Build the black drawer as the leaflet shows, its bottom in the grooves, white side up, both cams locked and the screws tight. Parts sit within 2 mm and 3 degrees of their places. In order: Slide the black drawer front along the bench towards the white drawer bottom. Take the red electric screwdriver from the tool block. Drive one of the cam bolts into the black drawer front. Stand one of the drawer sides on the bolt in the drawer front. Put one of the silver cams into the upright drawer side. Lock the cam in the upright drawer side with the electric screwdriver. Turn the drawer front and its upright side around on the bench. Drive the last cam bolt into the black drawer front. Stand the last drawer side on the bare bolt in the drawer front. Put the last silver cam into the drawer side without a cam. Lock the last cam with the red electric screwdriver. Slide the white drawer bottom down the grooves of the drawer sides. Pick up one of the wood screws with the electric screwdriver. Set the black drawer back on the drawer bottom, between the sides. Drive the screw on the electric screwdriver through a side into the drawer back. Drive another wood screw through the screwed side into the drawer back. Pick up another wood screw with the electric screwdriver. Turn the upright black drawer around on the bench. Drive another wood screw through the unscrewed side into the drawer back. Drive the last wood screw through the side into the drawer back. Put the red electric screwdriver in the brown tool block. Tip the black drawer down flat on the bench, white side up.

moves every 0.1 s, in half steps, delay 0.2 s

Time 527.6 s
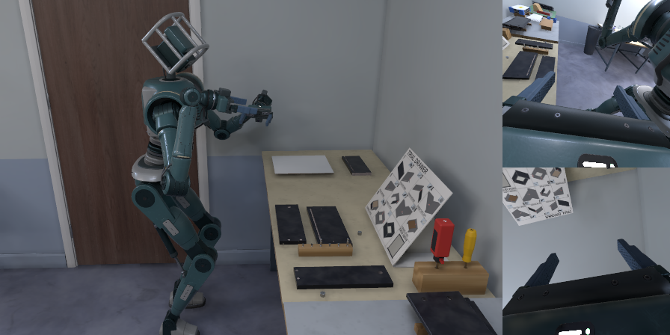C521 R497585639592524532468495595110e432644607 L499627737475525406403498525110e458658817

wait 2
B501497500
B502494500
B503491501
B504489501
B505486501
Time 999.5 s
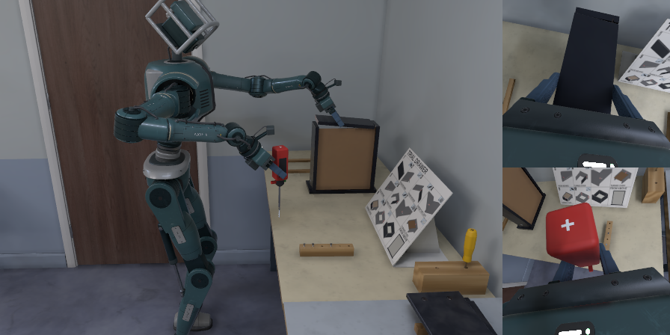C521 R520629590567570526536501407042e413577555 L591619715559580505500506400094e504592762

L504498499
hold
hold
hold
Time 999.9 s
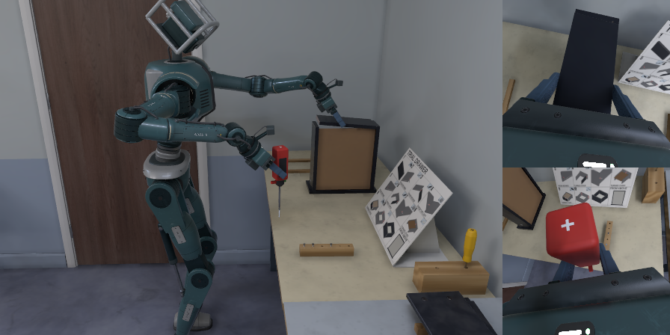C521 R520629590567570526536501407042e413577555 L592619715559580505501506400094e505591761

L500498500
L500500497500500497500
L499502498499498496500
L499504498499500496500
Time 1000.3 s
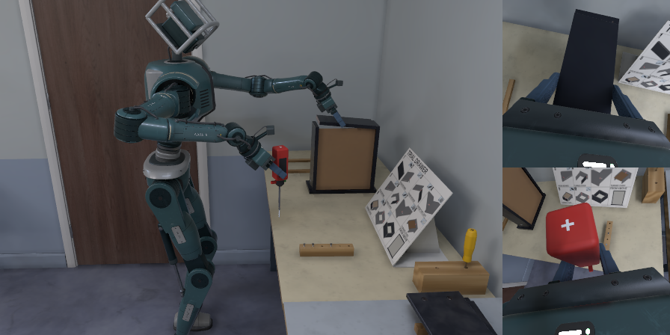C521 R520629590567570526536501407042e413577555 L593619715560580505501506400094e505592761

L500504500499500496500
L500504500
L498502501499500496500
L500504503
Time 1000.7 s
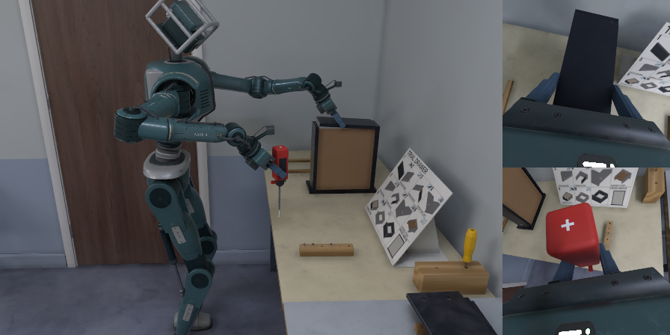C521 R520629590567570526536501407042e413577555 L593620715562578505502506400094e504593762

L498504501498500497500
L499504498495500496500
L498504501495502496500
L497504502495502496500
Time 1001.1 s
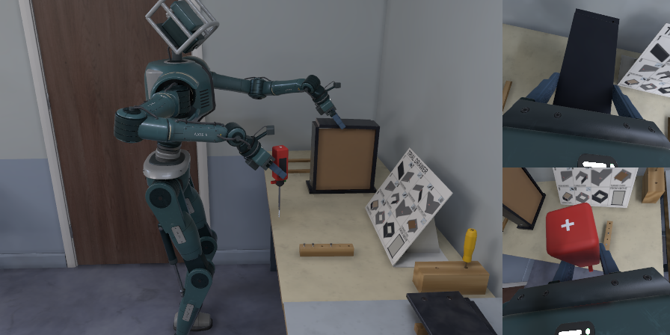C521 R520629590567570526536501407042e413577555 L592621715564577504502504400094e503594764

L497506502497500495500
L497506500497500495500
L497504500
L497502500
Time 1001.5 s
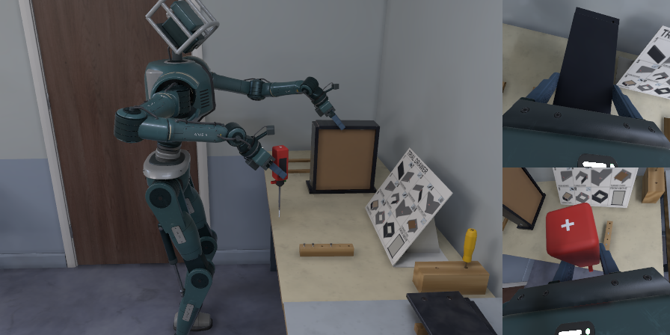C521 R520629590567570526536501407042e413577555 L592622715566575501501501400094e502596766

hold
hold
hold
L497502500
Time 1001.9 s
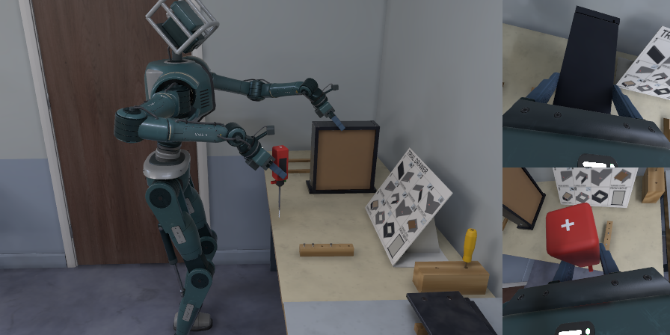C521 R520629590567570526536501407042e413577555 L592623715566575501501500400094e502597766

L497504500
hold
hold
L497500500
L497498500
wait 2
R510468525493486500500
R520438549484472502500
